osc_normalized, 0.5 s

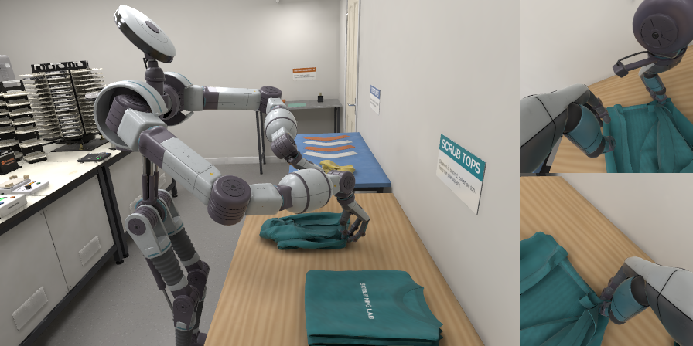R 772 -116 40, -30 -6 -95, 93 20 -30, 0, tips 22 45 153, 31 64 155, 6 61 153. L 644 24 162, 0 -1 -100, -93 -36 0, 30, tips 21 -33 153, 30 -83 155, 6 -84 155. Base. Camera 609 -1318 763, -13 93 -35, 99 11 -7

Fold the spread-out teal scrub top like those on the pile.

[0.000, 0.000, 0.000, 0.000, 0.000, 0.000, 1.00, 0.000, 0.000, 0.000, 0.000, 0.000, 0.000, 0.000, 0.000, 0.000, -0.355, -0.284, -0.066, 0.000, 0.008, 0.444, 0.49, 0.000, 0.000, 0.000, 0.000, 0.000, 0.000, 0.000, 0.000, 0.000, 0.000, 0.000, 0.000]
